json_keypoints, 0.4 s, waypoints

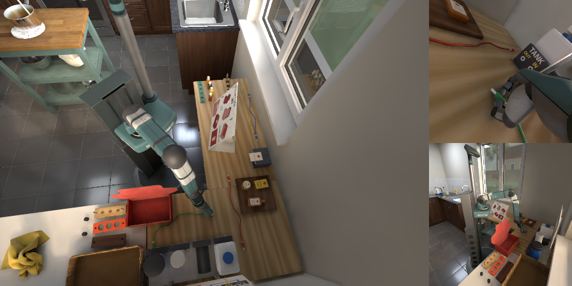R 590 -64 756, 1 4 -100, 98 -21 0, 2, tips 18 34 106, 19 58 108, 6 44 64. Base. Camera 661 -209 2037, -23 38 -89, 78 62 6
{"arm": {"points": [589.2, -69.2, 875.9, 579.3, -62.1, 756.0, 600.8, -66.6, 755.9], "thumb": [18.1, 34.0, 105.8], "index": [18.9, 57.7, 107.8], "middle": [6.3, 44.2, 63.6]}, "base": [0.0, 0.0, 0.000]}

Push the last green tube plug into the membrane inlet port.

{"arm": {"points": [609.9, -114.4, 871.5, 615.9, -83.5, 755.2, 633.3, -93.4, 755.2], "thumb": [18.1, 37.0, 104.8], "index": [18.9, 52.8, 105.8], "middle": [6.3, 44.6, 63.1]}, "base": [0.3, 0.0, -0.001]}
